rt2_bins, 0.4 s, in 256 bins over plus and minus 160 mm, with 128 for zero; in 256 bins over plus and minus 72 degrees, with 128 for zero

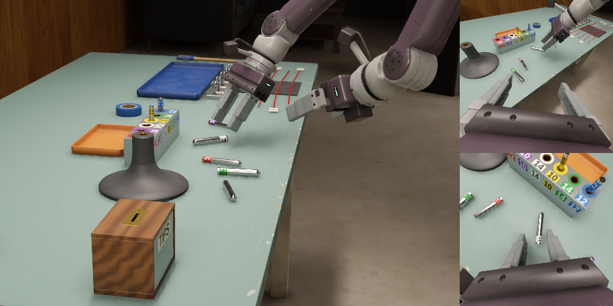R 630 -173 870, 47 30 -83, 72 -68 16, 40. L 449 63 962, 60 -62 -50, -75 -65 -9, 94. Camera 482 1337 1296, 9 -95 -31, -100 -10 2

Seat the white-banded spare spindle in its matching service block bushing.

0 128 122 121 147 127 103 145 128 128 128 128 128 128 0
